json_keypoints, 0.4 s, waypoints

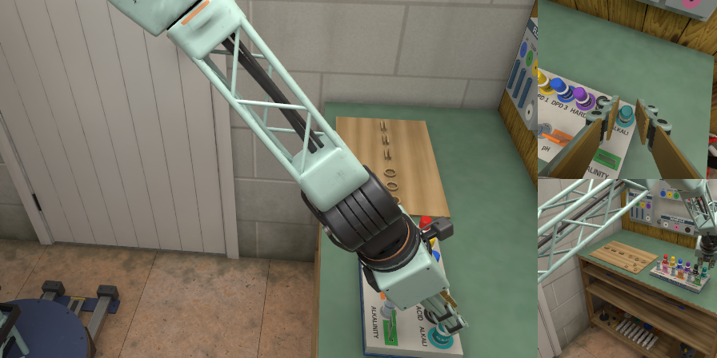R 1135 -138 107, 55 15 -82, 27 -96 0, 32. Camera 887 -667 821, -9 76 -64, 99 11 0
{"arm": {"points": [1068.6, -156.4, 205.1, 1128.2, -112.9, 106.9, 1142.0, -163.1, 106.9]}}

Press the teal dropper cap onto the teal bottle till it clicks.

{"arm": {"points": [1068.5, -156.5, 200.7, 1128.1, -113.1, 102.5, 1141.9, -163.2, 102.5]}}
